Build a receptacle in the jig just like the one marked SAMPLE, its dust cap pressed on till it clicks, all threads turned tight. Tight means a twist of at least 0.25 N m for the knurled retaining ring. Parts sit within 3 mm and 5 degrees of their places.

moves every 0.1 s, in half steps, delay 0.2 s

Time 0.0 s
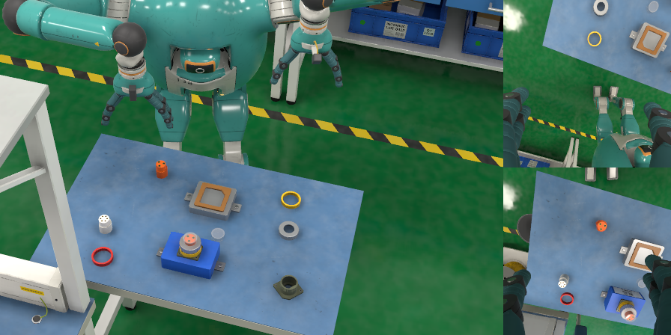C548 R448809563500600500600500507126t500425646i512574647m488574647e382764598 L544787580500600499400500495126t500575645i512426647m488426647e592756630

hold
B502502497
B506508488
B511515476
B516522465
B520527457
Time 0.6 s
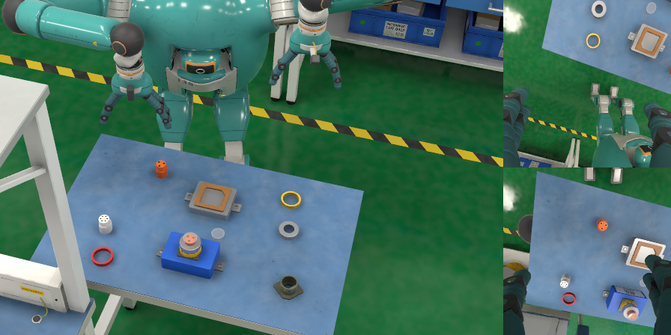C548 R446809563500600500600500503126t500425646i512574647m488574647e383764599 L543787575500600499400500498126t500575645i512426647m488426647e593756624

B523529452
B524530451
B523529453
B521527457
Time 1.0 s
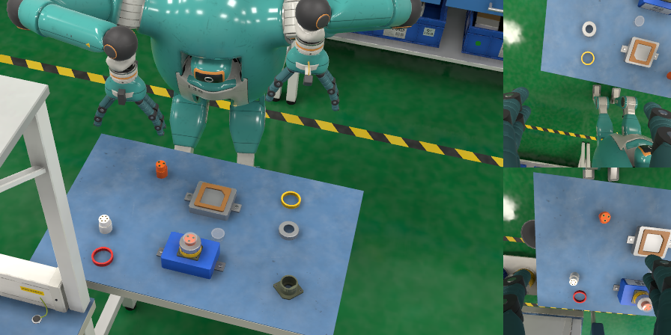C548 R443809559500600500600500491126t500425646i512574647m488574647e384764603 L540787560500600499401500511126t500575645i512426647m488426647e596756606

B517522464
B512516474
B507509485
hold
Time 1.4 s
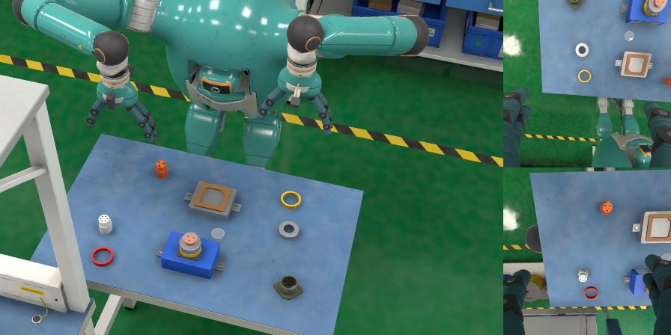C548 R439809555500600500598500478126t500425646i512574647m488574647e386764607 L536787544500600500403500523126t500575645i512426647m488426647e596756581

hold
hold
hold
hold
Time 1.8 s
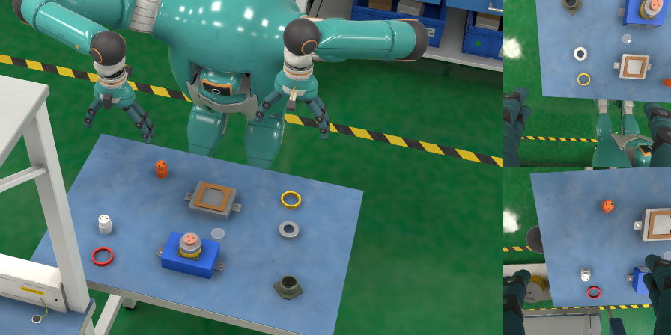C548 R438809556500600500597500477126t500425646i512574647m488574647e386764608 L534787543500600500403500524126t500575645i512426647m488426647e596756577

hold
hold
R503506504500496500500t500503500i500497500m500497500 L500514491t500497500i500503500m500503500
R506514505500492500500t500512500i500489500m500489500 L502530479500498500500t500488500i500512500m500512500
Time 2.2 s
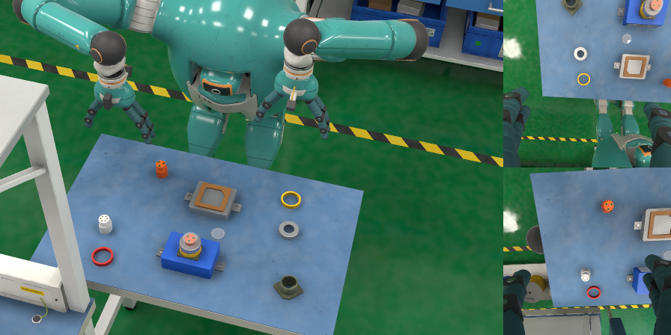C548 R438809556500600500597500477126t500425646i512574647m488574647e386764608 L534787543500600499403500524126t500575645i512426647m488426647e596756577

R511520510500488500500i500488500m500488500 L503546461t500488500i500512500m500512500
R515524514500482500500t500510499i500489499m500489499 L506554447500496500500t500490500i500511500m500511500
R518528518500478500500t500507499i500490499m500490499 L505564438500494500500t500493500i500511500m500511500
R518532518501478498500t500506500i500489500m500489500 L505570434500496500500t500494500i500511500m500511500
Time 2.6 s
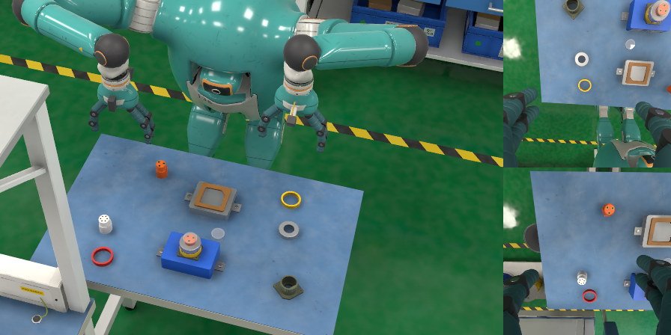C548 R440813558500600500599500486107t500437646i512561647m488561647e385766608 L535796535500600500403500522107t500563646i512439647m488439647e595759574

R518536518501478498500t500506500i500488500m500488500 L505576434500496500500t500494500i500511500m500511500e486520478
R521538517500476500500t500506500i500487500m500487500 L505580434498496499500t500494500i500511500m500511500
R520540519500476500500t500507500i500488500m500488500 L505582434498496499500t500493500i500511500m500511500
R520540519501478498500t500508500i500488500m500488500 L507586435498494499500t500492500i500510500m500510500
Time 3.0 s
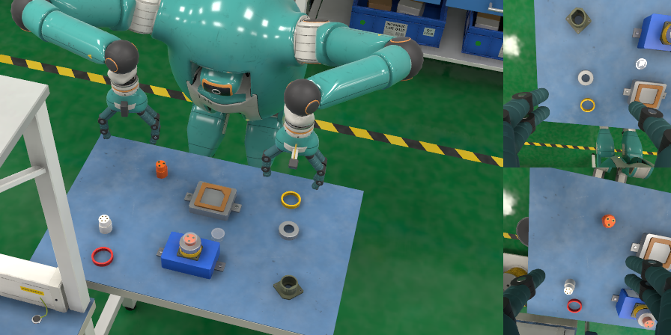C548 R444820561500600500600500502089t500443646i512550647m488550647e384768607 L536810522500600501402500519090t500556646i512450647m488450647e593763570

R519542516500478500500t500509500i500488500m500488500e499512493 L507584435t500491500i500505500m500505500
R519542516500476500500t500509500i500495500m500495500e502510492 L505580436499496502500t500491500i500504500m500504500
R520542519500476500500t500509500i500495500m500495500e503512490 L505578436499494502500t500491500
R519542520500478500500t500509500i500497500m500497500 L506574436498494499500t500500499i500504500m500504500
